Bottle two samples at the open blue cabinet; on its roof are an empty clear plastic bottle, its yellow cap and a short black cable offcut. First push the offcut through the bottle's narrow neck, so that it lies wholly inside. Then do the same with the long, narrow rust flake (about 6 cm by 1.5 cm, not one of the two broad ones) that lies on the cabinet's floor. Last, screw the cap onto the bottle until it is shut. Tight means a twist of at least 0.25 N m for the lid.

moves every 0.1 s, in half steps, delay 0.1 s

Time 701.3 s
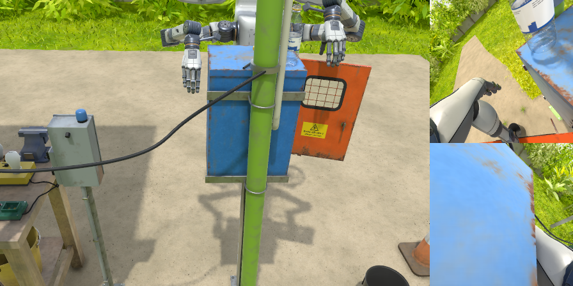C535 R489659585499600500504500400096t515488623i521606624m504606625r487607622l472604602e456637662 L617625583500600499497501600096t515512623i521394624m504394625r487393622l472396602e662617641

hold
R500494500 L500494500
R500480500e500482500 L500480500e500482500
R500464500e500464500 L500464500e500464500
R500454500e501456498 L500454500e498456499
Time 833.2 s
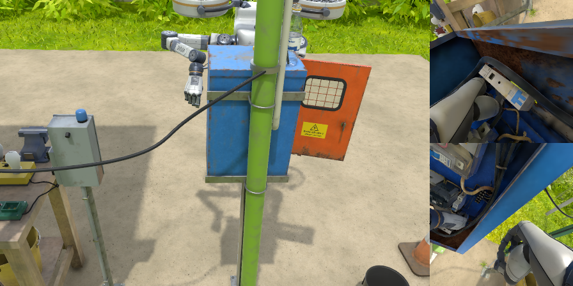C535 R490695601500600500489500401000t518536606i520549607m507544567r490542560l479541554e454647681 L530742557512529405592460499000t532422594i528392622m506459564r490463559l478462555e599693634

hold
Rt500500499i500499500 L499498502497500498500
Rt500500499i500500501m500500501l501500500 L499494502492500497500i502496498
Rt500501500i500500501r500500501l501500501 L496494499494502501500
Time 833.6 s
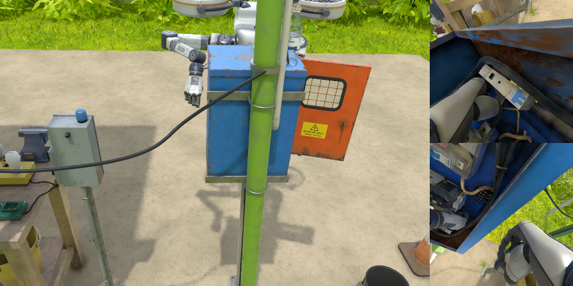C535 R490696601500600500489500401000t518536605i520549607m507544566r490542559l479541553e454647681 L529741557512526404591459500000t532422594i530389621m506459564r490463559l478462555e599693634

Rt500501500i500499500 L495496493498504503500i500499499
Rt500502499i500498498 L495500491502504504500i499501501
Rt500502499m500500499r499500499l500500499 L493500489503502505500i499502501
Rt500501499i500499499m500500498 L493502492505498509500
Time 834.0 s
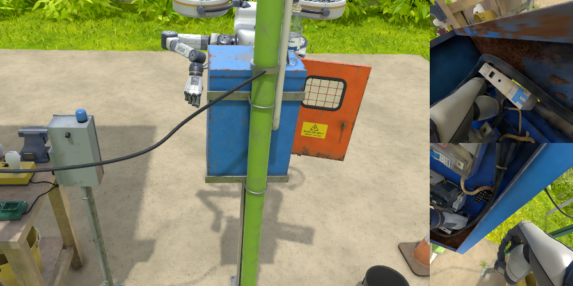C535 R490695601500600500489500401000t518536605i520548606m507544567r490542559l479541553e454647681 L528741556509528404593463498000t533422594i529389621m506459564r490463559l478462555e598693634

Rt500500501i500501500m500500499 L495504493507492511500
Rt500500501i500500501m500500501r500500501l500500501 L498506493507492508500
Rt500501500i500499500 L499506494505494504500t500500501
Rt500502499i500498499 L501508496504496501500
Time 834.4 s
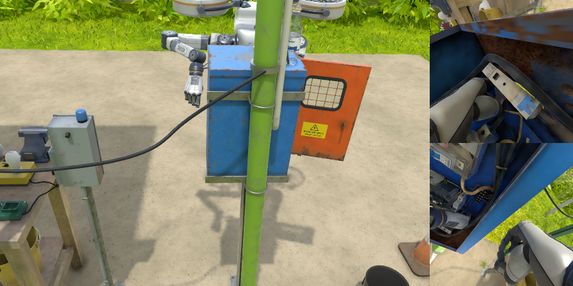C535 R491695601500600500489500401000t518536606i520549607m507544567r490542559l478541554e454647681 L527742555511533406595468500000t532422593i529390621m506459564r490463559l478462555e596693634

Rm500500499r500500499l501500500 L501508496503496500500m499501500
Rl501500499 L501506496500502497500t501501502
Rt501500500i500500499 L500504497499508494500
Rm499500501r500500501 L500502497496512492500t501502503
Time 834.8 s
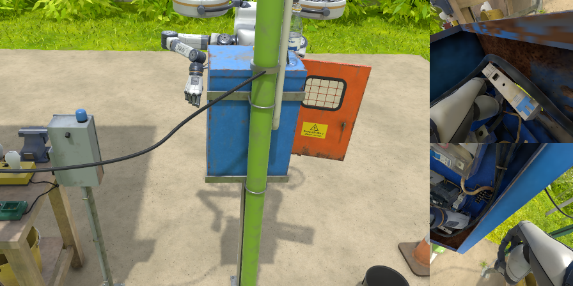C535 R490696601500600500489500401000t518536606i520549606m507544566r490542559l479541553e454647681 L527743555508534406594466495000t533421594i529391621m505460564r490463559l478462555e597692634

Rr500500501l500500501 L500500500495514493500
Ri500499500 L502500501495512493500
Rt500502499i501498499 L502500504497510495500
Rm500500499r500500499l500500499 L501500506498508496500m501500500
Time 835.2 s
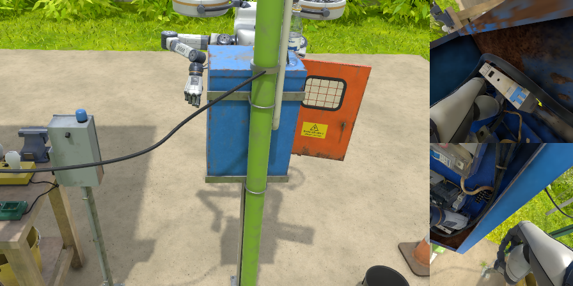C535 R490696601500600500489500401000t518536606i520549607m506544567r490542560l478541554e454647681 L527742556501531405592463489000t533422595i528391622m505460564r490463559l478462555e599691632

Ri500498499m500501498r500501498 L499500507498506496500t499500500
Rt499500500i499500500m500500499 L498498509499506494500t500500499
Rt499500500r500500501l501500500 L498498509499506494500t500499499i502498499
Rt499500500m500500502l501500501
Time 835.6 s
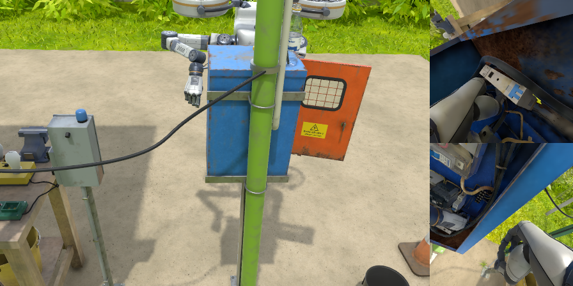C535 R490695601500600500489500401000t517536605i520549607m506544566r490542559l478541553e454647681 L527742558498530405590459485000t533422595i528391622m506460564r490463559l478462555e601690631

Rt500501500i500499500m500500502
Rt501502499i501498499m500500501
Rm500500499r500500499l500500499
Rm500500498r500500498
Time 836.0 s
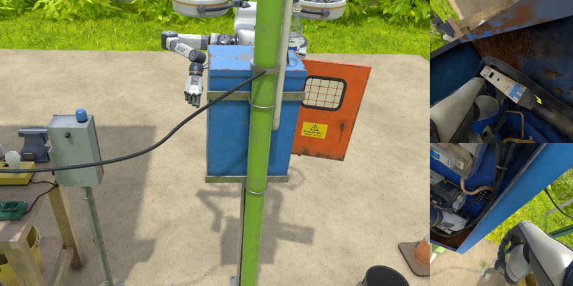C535 R490695601500600500489500401000t518537605i520549607m506544567r490542560l479541554e454647681 L527742557498530405590459485000t533422595i528391621m506460564r490463559l478462555e601690631

Rt501500500i499500500m500500499 L499496502
Rt500499500i499500500m500500501r499500500l500500501 L500492503497498500500i502498499
Rt500499500r500500501 L499490504497500495500
Rt500501500m500500502r500500502 L501490506498502486500i500499500
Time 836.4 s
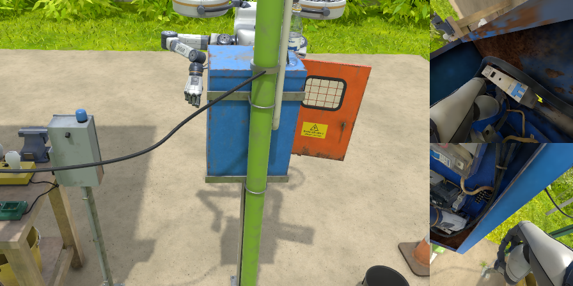C535 R490696601500600500489500401000t518536605i520549607m506544566r490542559l478540554e454647681 L527741558499529404590458486000t533422595i530389621m506460564r490463559l478462555e602690631

Rt500503499i500498499m500501500r500500501l501500500 L499490507500504480500e497482490
Rm500500499r500500499l501500499 L501492508502504478500e495488493
Rt500502499m500501498 L501492506502502481500i499501501e495488493
Rt500499500i500499500m500500499 L501494506502502484500
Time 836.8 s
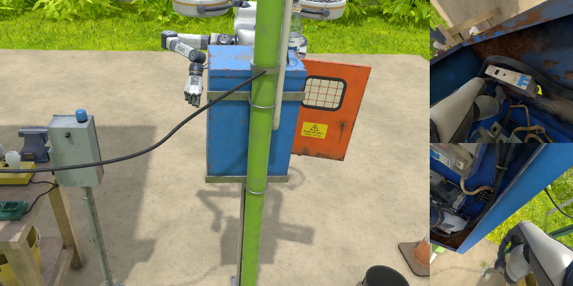C535 R490696601500600500489500401000t518537605i520549607m506544566r490542559l479540553e454647681 L527739560501529404582445484000t533422595i530389621m506460564r490463559l478462555e601687629

Rm500500501 L501494506504502485500
Rr500500501l500500501 L501496506503502487500i499501500
Rt500501500m500500502 L500502503
Rt500503499i500498498m500500501 L500506500504500498500
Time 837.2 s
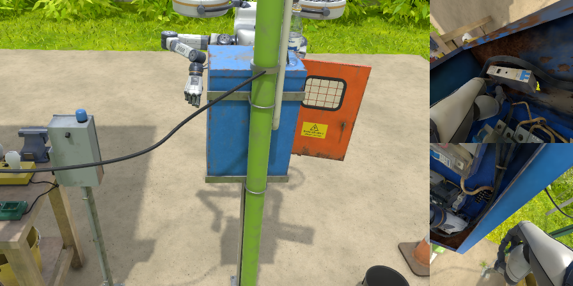C535 R490695601500600500489500401000t518536605i520549607m506544567r490542559l478540554e454647681 L527738561502531405576438482000t533422595i529390622m506460564r490463559l478462555e600684627

Rm500500499r500500499l500500499 L501506498505496504500
Ri500498499r500501498l500501499 L504504498503488510500
Rt501500500i500500501r500500499 L507506498501484511500
Ri500500501m500500501l501500501 L510506497501486511500i501500500
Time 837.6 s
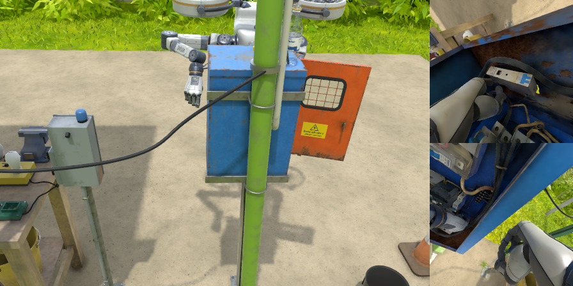C535 R490695601500600500489500401000t517537605i520549607m506544566r490542558l478541553e454647681 L528740560507533406581443486000t533422595i528390621m506460564r490463559l478462555e599686628

Ri500500499r500499501 L508506499502486514500
Rt500501500i500499499m500500502r500500502 L508506499500486516500
Rt500502499i500498498m500501500r500500501 L506504499497488513500
Rm500500499r500501499l500500499 L502504497494490508500
